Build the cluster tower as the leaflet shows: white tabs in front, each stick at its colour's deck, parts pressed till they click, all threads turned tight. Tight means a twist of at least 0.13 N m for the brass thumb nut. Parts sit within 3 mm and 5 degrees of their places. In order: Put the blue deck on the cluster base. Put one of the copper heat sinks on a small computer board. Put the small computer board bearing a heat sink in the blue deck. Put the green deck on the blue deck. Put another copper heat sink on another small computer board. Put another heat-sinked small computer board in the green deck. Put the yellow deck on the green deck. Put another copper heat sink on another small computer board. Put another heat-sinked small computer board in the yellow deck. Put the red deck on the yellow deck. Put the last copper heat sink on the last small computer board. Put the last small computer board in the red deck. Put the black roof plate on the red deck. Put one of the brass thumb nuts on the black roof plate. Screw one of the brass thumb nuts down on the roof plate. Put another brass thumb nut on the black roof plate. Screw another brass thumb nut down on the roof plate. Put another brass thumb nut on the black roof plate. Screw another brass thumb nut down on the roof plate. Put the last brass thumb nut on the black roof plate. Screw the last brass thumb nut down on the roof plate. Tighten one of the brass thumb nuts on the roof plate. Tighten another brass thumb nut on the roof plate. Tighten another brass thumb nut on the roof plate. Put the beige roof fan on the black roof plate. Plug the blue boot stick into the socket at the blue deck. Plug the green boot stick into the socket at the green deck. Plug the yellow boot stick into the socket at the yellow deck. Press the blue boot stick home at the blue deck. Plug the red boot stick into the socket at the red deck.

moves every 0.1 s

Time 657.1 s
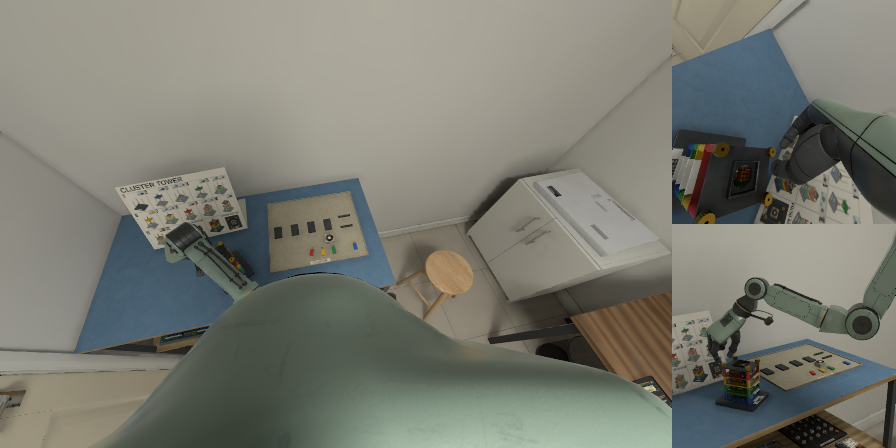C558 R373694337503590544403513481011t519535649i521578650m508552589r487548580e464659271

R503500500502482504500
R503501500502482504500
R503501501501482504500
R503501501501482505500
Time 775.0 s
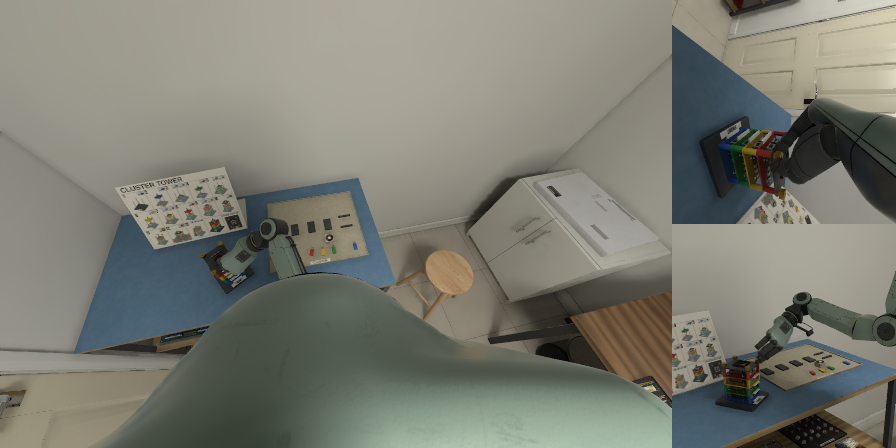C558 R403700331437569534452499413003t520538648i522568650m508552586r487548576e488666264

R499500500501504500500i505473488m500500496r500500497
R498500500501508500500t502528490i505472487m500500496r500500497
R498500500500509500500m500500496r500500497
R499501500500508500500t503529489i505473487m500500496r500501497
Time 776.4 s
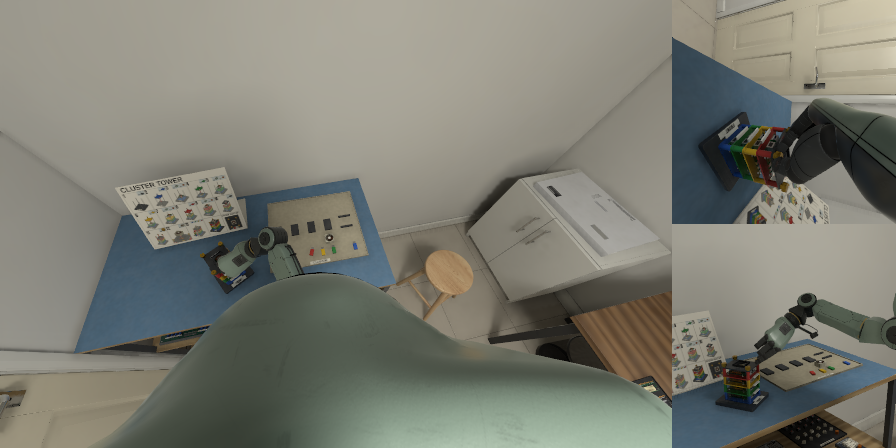C558 R402699331445570545436500423003t519538648i523567650m508554576r486552567e491667257

R499501500501512500500
R499501500500511500500
R499501501500507500500
hold
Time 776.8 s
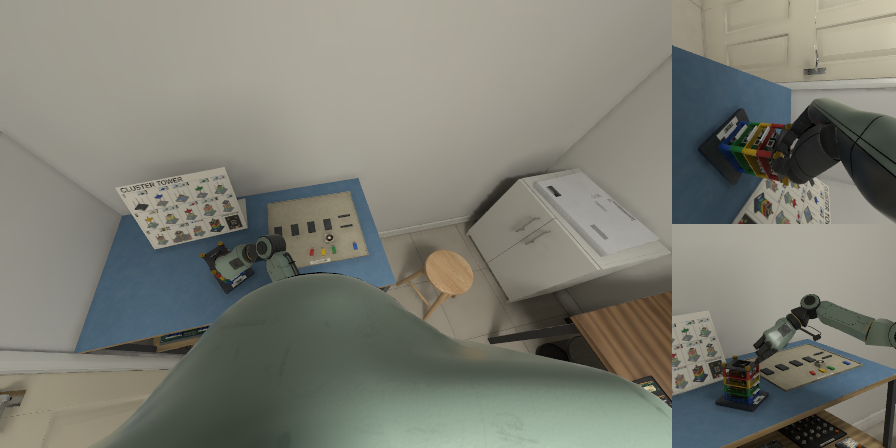C558 R402699331450570552427499431003t519538648i523567650m508554576r486552567e493667252

Rt505529488i504475488
hold
hold
hold
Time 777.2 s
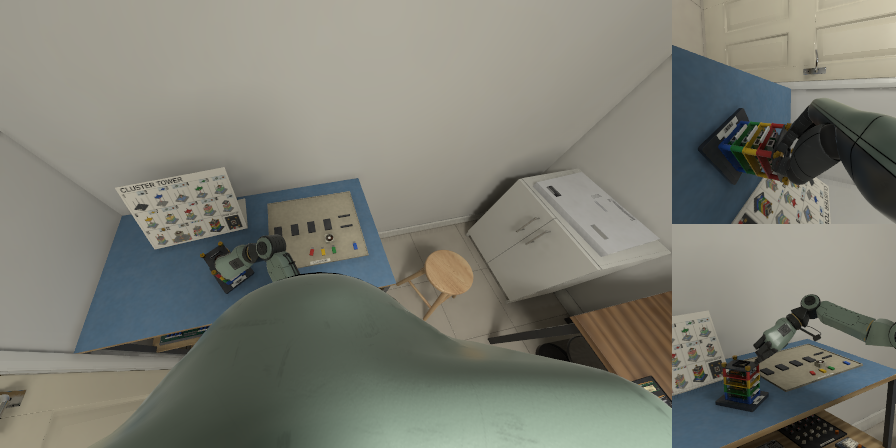C558 R402699331450570552427499431003t520539648i523567650m508554576r486552567e493667252

hold
R499501501501505500500
R499501500501510500500
R499501500500512499500
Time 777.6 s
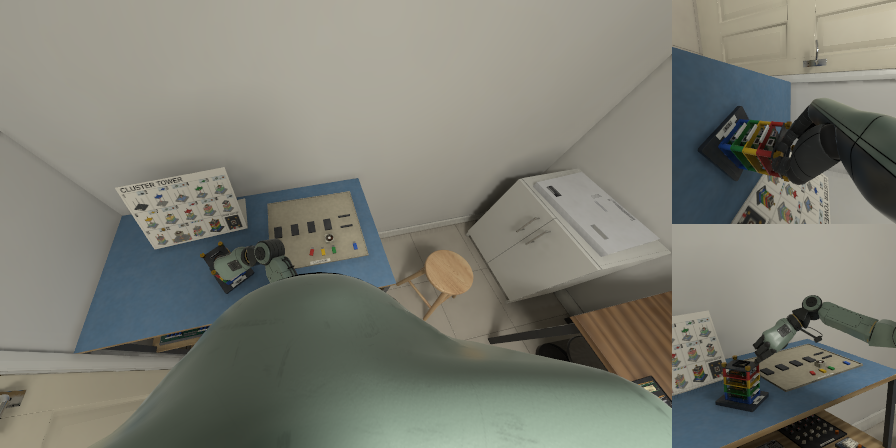C558 R402699331454569556422499437003t520539648i523568650m508554576r486552567e495668249

R499500500500511499500
R499500500501507500500
hold
hold
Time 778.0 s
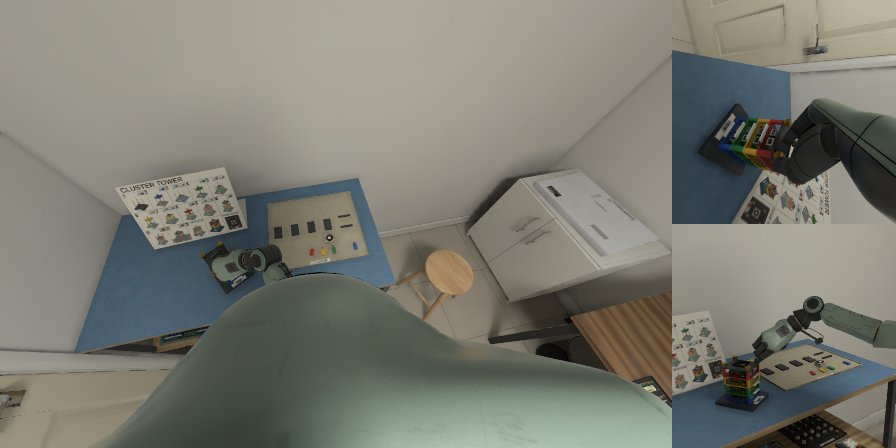C558 R402699331460569560416500445003t520539648i523568650m508554576r486552567e497668246

hold
hold
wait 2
R500501501500505500500
R499501500500510500500
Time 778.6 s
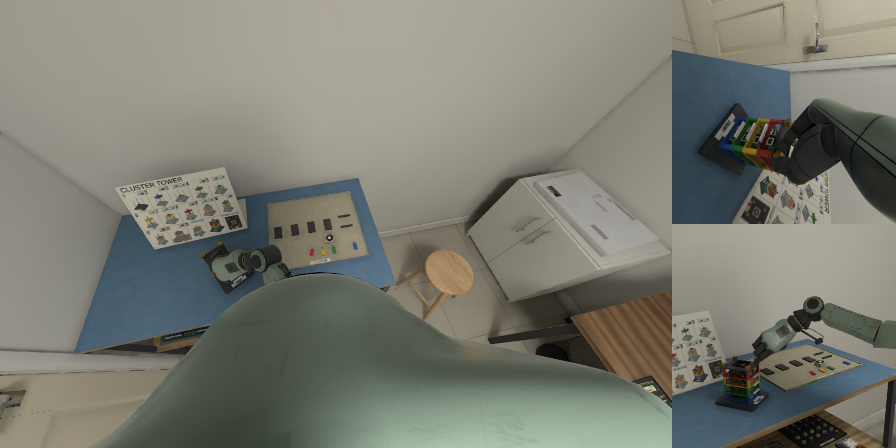C558 R402699331462569561415499448003t520539648i523568650m508554576r486552567e497668245

R498500500500512499500
R499500500500511499500
hold
R498500504501502500500t501522491i504474488
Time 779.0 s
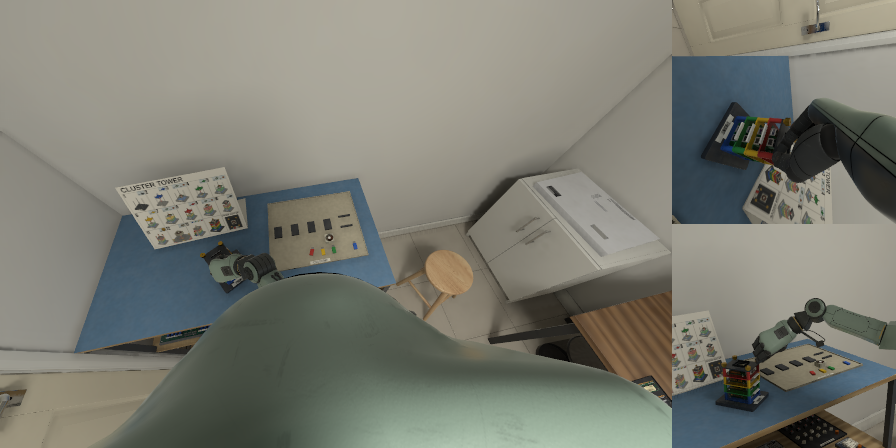C558 R402700330472570566408500460000t524546645i523563648m508554576r486552567e499668243

R498500505t499520492i504477489
hold
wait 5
Rt499517494i503483492m500500501r500499501
Rt498504499i501498498m500499506r500498506
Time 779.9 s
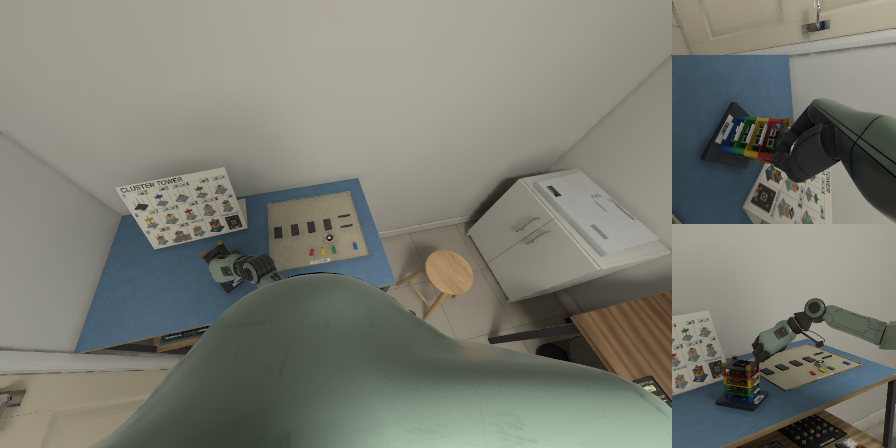C558 R402700330472570566408500461000t523546646i523562648m508554576r486552567e499668243

Rt497492502i498513501m500499511r500496509
Rt497489502i498516502m500499507r500499507
Rt495487503i497517503r500499506
Rt495490502i499507501m500500503r500500504
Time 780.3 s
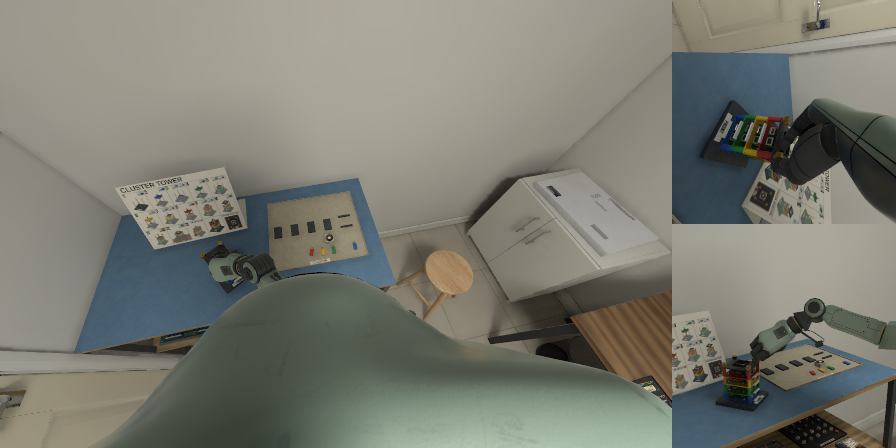C558 R402699331472569566408500461010t520536648i521577650m508552586r487549577e499668243

Rt498497500
Rt500501500i500499500
Rt501502500m500500502
Rt501502500i500499500
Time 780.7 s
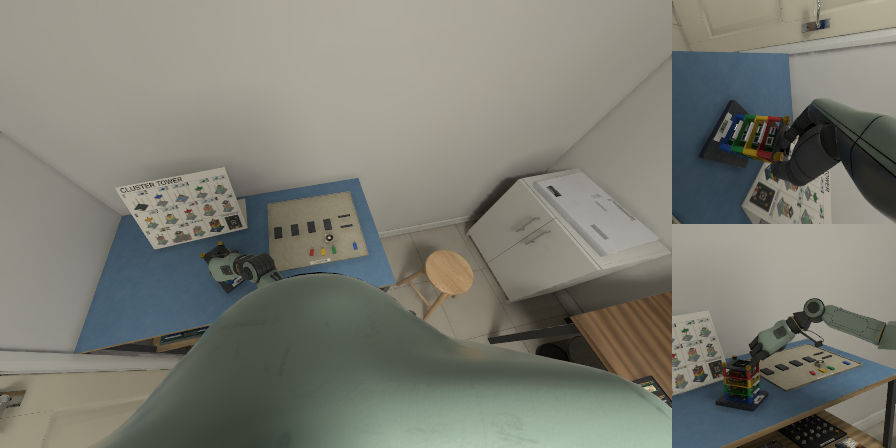C558 R402699331472569566408500461013t519533649i521579650m508552589r487549580e499668243

hold
hold
hold
hold
R501501499
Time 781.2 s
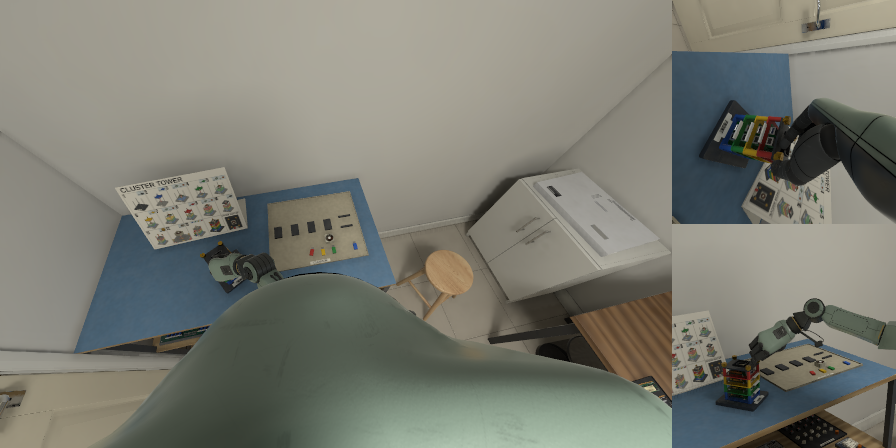C558 R402700331472569566408500461012t519534649i521578650m508552590r487549580e499668243

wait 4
Ri500499500
hold
hold
hold
R501500502500497500500
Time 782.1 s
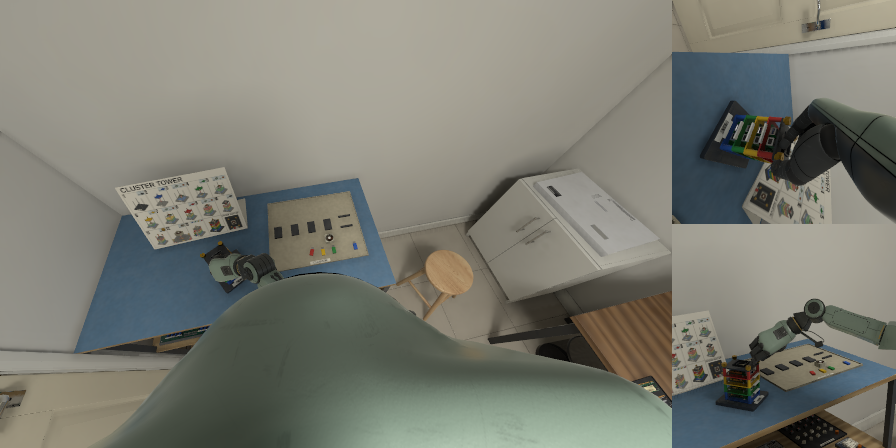C558 R402700331472569566408500461012t519535649i521578650m508552590r487549580e499668243

R501500504500494500500
R501500505499494500500
R501500504499495500500
R500500502500497500500
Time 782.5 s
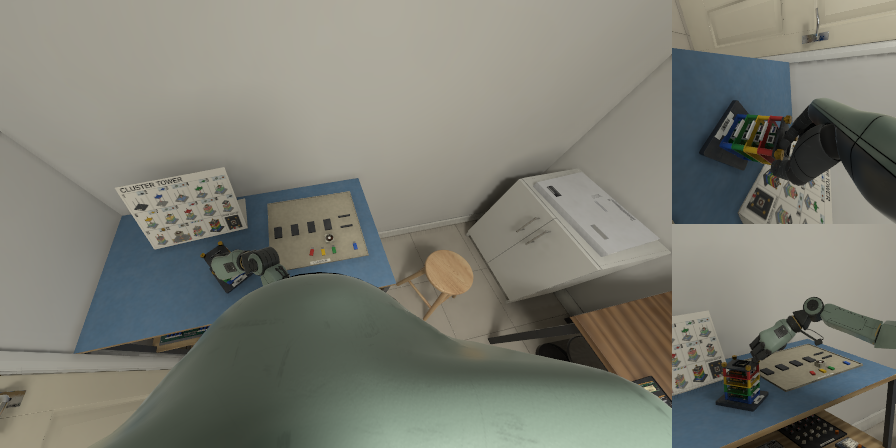C558 R402700332466570563412500453011t519535649i521578650m508552590r487549580e497668245

hold
hold
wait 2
Rt500502500i500498500
Rt500505500i500495500
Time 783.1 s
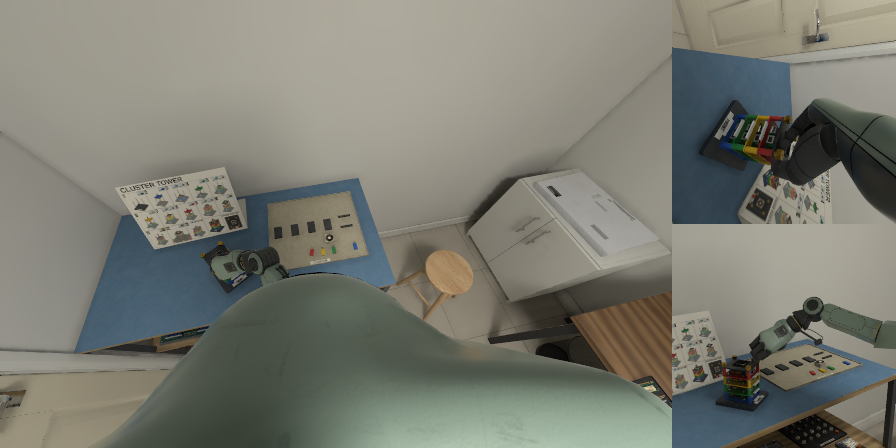C558 R402700332466570563412500452011t519535649i521577650m508552590r487549580e497668245

Rt500505500
Rt500505500i501495500
Rt500500499i501494500
Rt500499500i500497500
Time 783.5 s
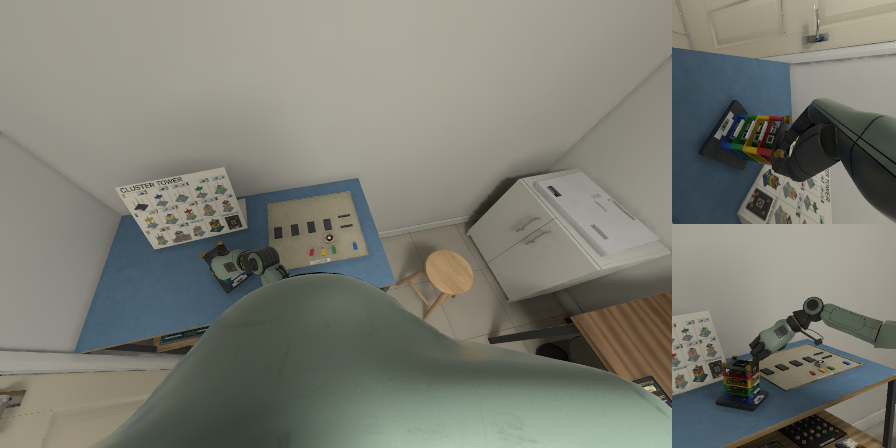C558 R402700332466570563412500452005t519538649i521572651m508552590r487549580e497668245

Rt501507498i501494498m500500499r500500499
Rt501514497i502490496m500500496r500500496
Rt502518495i503486495
Rm500500496r500500496
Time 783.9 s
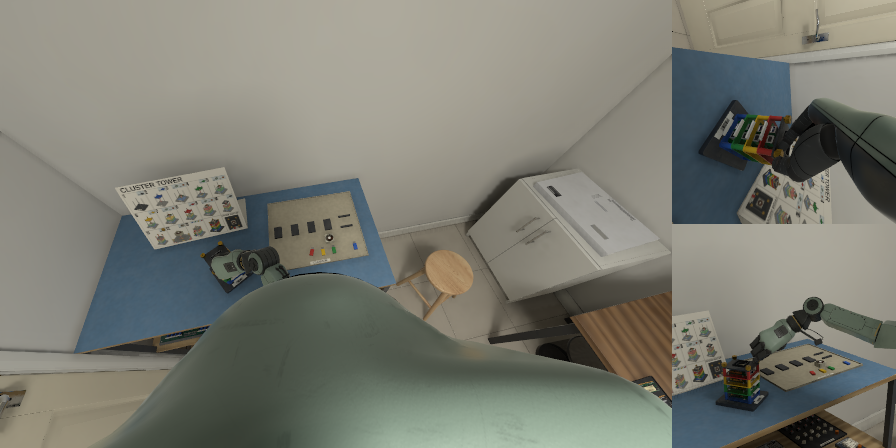C558 R402700332466570563412500452003t520540649i522571650m508552586r487549576e497668245

R500499500i502485495m500500496r500500497
Rm500500496r500500497
R500499500m500500496r500501497
R500498500t501511497i502490497m500500496r500501497
